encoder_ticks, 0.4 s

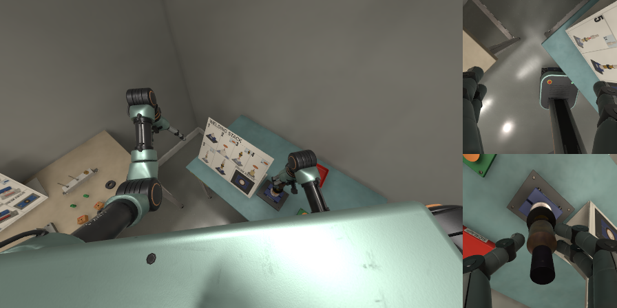R joints -14 11 117 11 -102 -82, 336 -279 196, 0 0 -100, 5 100 0, 35, tips 0 -27 146, 12 25 146, -12 26 146. L joints 33 0 80 0 -113 90, 573 239 311, 0 0 -100, 0 -100 0, 126, tips 0 75 145, 12 -74 147, -12 -74 147. Torso joints 936. Base. Camera 120 -8 901, 50 -6 -86, -12 -99 0
1884,2178,3381,2175,884,1119,35,0,-27,146,12,25,146,-12,26,146,2420,2051,2962,2051,763,3071,126,0,75,145,12,-74,147,-12,-74,147,936,0,0,2048

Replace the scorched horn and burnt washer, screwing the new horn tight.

1881,2178,3383,2174,885,1734,36,0,-27,146,12,26,146,-12,26,146,2420,2051,2961,2051,763,3071,126,0,75,145,12,-74,147,-12,-74,147,936,0,0,2048
